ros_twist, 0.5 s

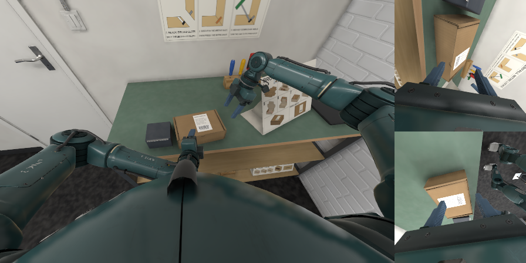R 536 -188 184, -5 33 -94, -98 -18 -1, 70. L 420 -17 131, 88 -17 -44, 46 7 89, 70. Base. Head -4 51. Camera 105 -6 584, 62 -5 -78, -8 -100 0

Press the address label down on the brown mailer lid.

finished: true
